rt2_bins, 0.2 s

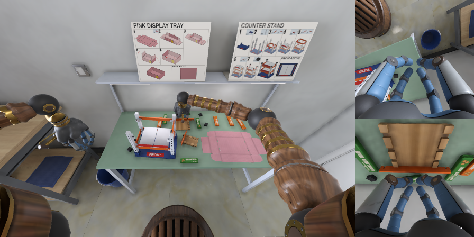R 836 -29 76, 44 1 -90, 62 72 30, 20, tips 0 -20 179, 19 0 179, 0 20 179, -19 0 179. L 475 521 187, 0 0 -100, -42 91 1, 22, tips 0 21 179, 21 0 178, 0 -20 179, -21 0 179. Base. Head 0 46. Camera 118 3 765, 69 0 -72, 0 -100 0

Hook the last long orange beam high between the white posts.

0 130 128 125 128 127 127 229 128 128 128 128 128 128 128 128 128 128 128 128 128 128 128 128 128 128 227 128 128 128 128 128 128 128 128 128 128 128 128 128 128 128 128 128
